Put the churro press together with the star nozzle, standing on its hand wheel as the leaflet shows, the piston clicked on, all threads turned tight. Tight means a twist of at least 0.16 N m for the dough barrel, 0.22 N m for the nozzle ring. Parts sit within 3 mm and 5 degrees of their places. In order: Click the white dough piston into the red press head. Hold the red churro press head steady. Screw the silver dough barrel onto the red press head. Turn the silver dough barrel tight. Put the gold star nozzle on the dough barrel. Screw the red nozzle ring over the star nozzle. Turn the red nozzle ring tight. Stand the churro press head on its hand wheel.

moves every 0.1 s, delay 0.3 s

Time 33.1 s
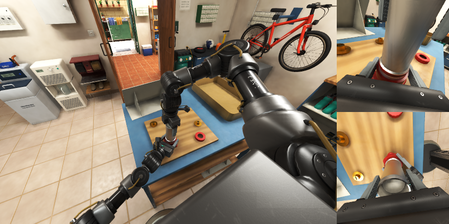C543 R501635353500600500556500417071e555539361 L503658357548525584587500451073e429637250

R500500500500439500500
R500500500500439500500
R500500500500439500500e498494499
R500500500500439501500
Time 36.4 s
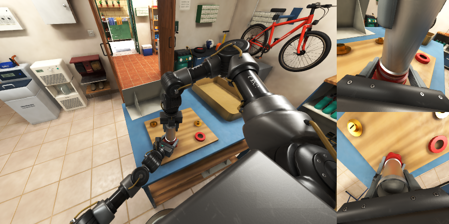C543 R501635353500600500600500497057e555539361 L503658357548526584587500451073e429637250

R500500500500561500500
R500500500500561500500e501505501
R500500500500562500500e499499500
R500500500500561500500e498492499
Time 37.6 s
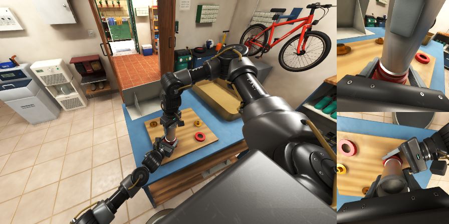C543 R501636353500600500425500434057e556543361 L503658357548525584587500451073e429637250

R500500500500497500514
R500500500500491500500
R500500500500472500500e498495499
R500500499500453500500
R500499499500442500500
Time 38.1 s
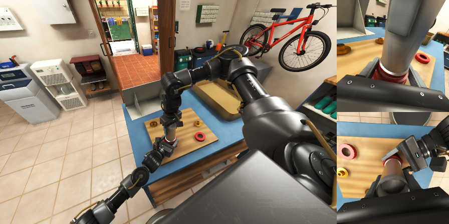C543 R501636353500600500424500435060e556543361 L503658357548526584587500451073e429637250

R499499499500439500500e497494499
R499499500500439500500
R500500500500439500500
R500500500500438500500e497494499
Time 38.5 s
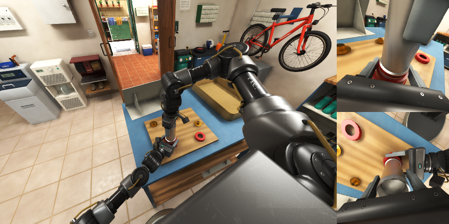C543 R501635353500600500467500406071e556541361 L503658357548525584587500451073e429637250

R500500500500438500500
R500499500500438500500
R500500499500439500500e498494499
R500500499500439500500
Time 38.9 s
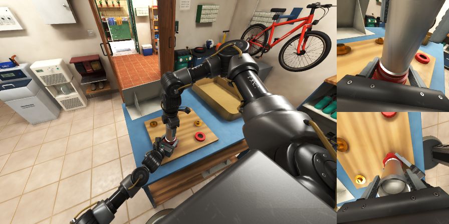C543 R501635353500600500547500412071e555539361 L503658357548525584587500451073e429637250

R500500500500439500500
R500500500500438500500e499494499
R500500500500439501500
R500499499500439501500
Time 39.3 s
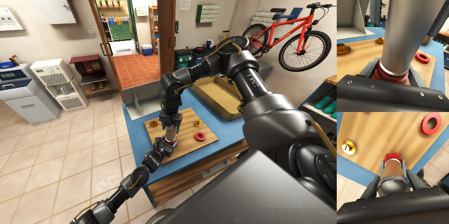C543 R501635353500600500597500476071e553537360 L503658357548525584587500451073e429637250

R500499500500439500500e499493499
R500500500500439500500
R500500500500439500500
R500500499500439500500
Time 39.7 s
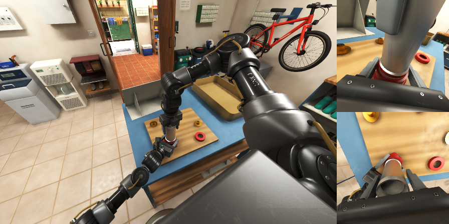C543 R501635353500600500583500556071e553535360 L503658357548525584587500451073e429637250

R499499500500439500500e502502501
R500499500500438500500
R500500500500443500500
R500500500500462500500
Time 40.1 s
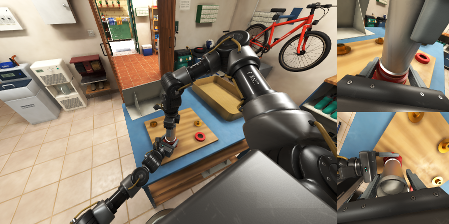C543 R501635353500600500515500599071e552533359 L503658357548525584587500451073e429637250

hold
R500500500500497500500
hold
hold
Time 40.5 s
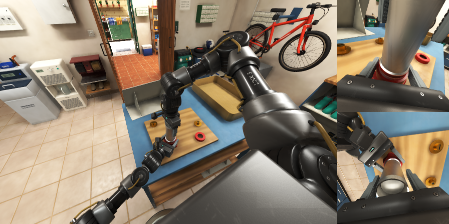C543 R501635353500600500445500584071e552534359 L503658357548525584587500451073e429638250

R500499499500503500483
R500499499500509500500
R500500500500528500500
R500500500500547500500e502504501
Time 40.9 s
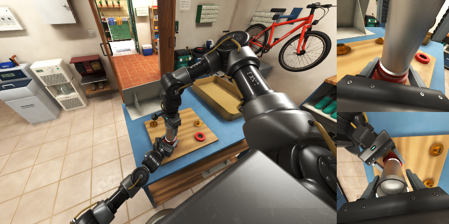C543 R501635353500600500443500582071e552534359 L503658357548525584587500451073e429638250

R500501500500558500500
R500501500500561500500e502505501
R500501500500562500494
R500501500500562500500
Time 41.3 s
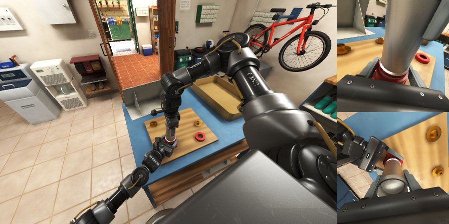C543 R501635353500600500483500599058e553535360 L503658357548526584587500451073e429637250

R500501500500561500500e502506501
R500501500500561500500
R500501500500561500500
R500501500500561500500e502505501
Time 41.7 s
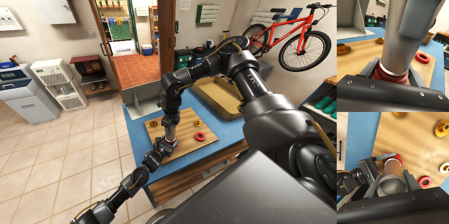C543 R501635353500600500561500579058e554537360 L503658357548525584587500451073e429637250

R500501500500561500500
R500501500500562500500
R500501500500562500500e502505501
R500501500500562500500
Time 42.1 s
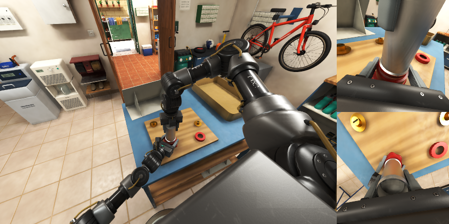C543 R501635353500600500600500508058e555539361 L503658357548526584587500451073e429637250

R500501500500561500500
R500501500500561500500
R500501500500561500500e500503500
R500501500500562500500
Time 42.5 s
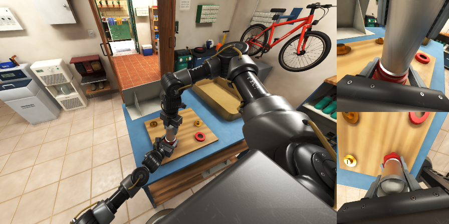C543 R501636353500600500573500432058e555541361 L503658357548525584587500451073e429637250

R500501500500561500500e497495499
R500501500500561500500
R500501500500561500500e500497500
R500501500500557500500
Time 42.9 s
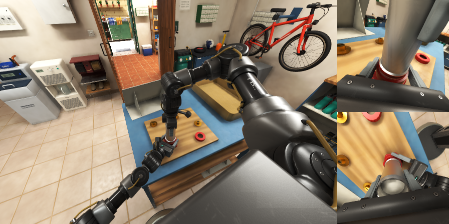C543 R501635353500600500499500400058e556542361 L503657357548525584587500451073e429637250

R500500500500538500500
R500500500500517500500
hold
hold
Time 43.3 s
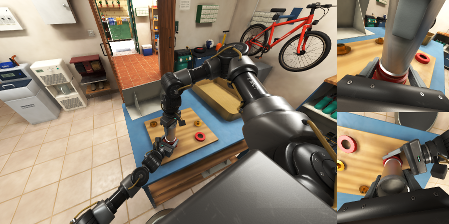C543 R501636353500600500428500430058e555542361 L503658357548525584587500451073e429637250

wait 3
R500501501
hold
hold
R500501501500497500513
R500501501500491500500
R500501500500472500500
R500500499500453500500e497494499
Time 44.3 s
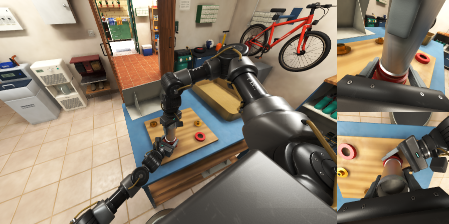C543 R501636353500600500424500436058e556542361 L503658357548526584587500451073e429637250

R500499499500441500500
R500499500500439500500
R500499500500439500500
R500499500500439500500e498493499
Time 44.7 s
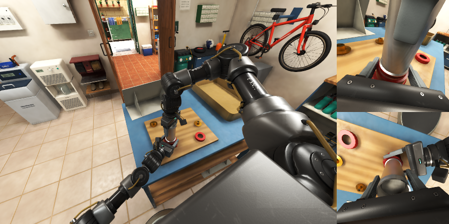C543 R501636353500600500449500414071e555542361 L503658357548525584587500451073e429637250

R500499499500438500500
R500499499500438500500
R500500500500438500500e498494499
R500500500500439501500
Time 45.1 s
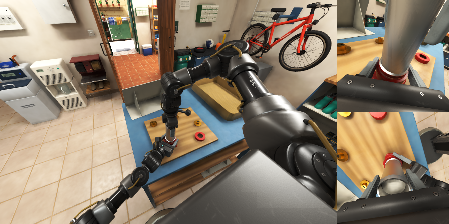C543 R501636353500600500530500404071e555540361 L503658357548525584587500451073e429637250

R500500500500439501500
R500500500500439500500e497494499
R500500500500438500500
R499499500500439500500
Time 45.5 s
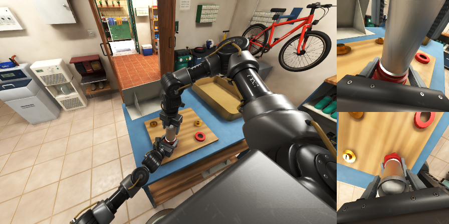C543 R501635353500600500591500458071e554537360 L503658357548525584587500451073e429637250

R500500499500439500500e496493498
R500500500500438500500
R500500500500438500500
R499499500500439501500e503503501
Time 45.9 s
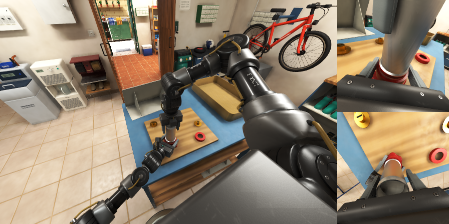C543 R501636353500600500592500539071e553536360 L504658357548525584587500451073e429637250

R500499500500439501500
R501500500500438500500
R500500499500438500500
R499500499500438500500
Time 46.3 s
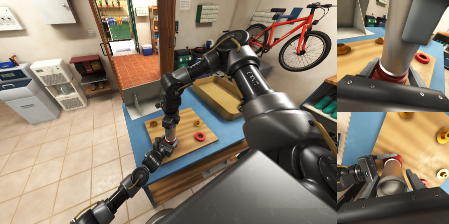C543 R501636353500600500533500595071e552534359 L503658357548525584587500451073e429637250

R499499500500439500500e503504501
R500500500500442500500
R501500500500462500500
R501500500500483500500
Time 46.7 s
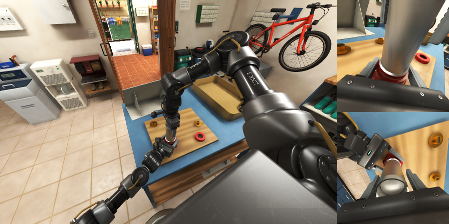C543 R501636353500600500452500588071e552534359 L503658357548525584587500451073e429638250

hold
hold
hold
R500500499500503500484
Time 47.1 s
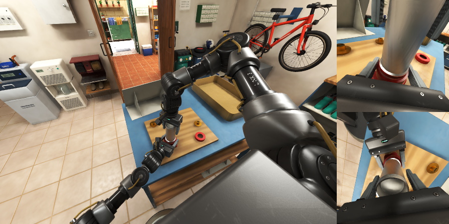C543 R501636353500600500413500549071e553535360 L503658357548525584587500451073e429637250

R500500499500509500500
R500500499500528500500
R500500500500547500500
R499500500500558500496
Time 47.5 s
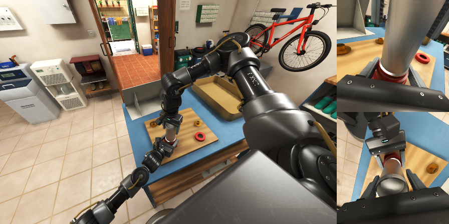C543 R501636353500600500413500550071e553535360 L503658357548525584587500451073e429637250

R499500500500561500500e501505501
R499500500500561500495
R499500500500562500500
R499500500500561500500e502504501
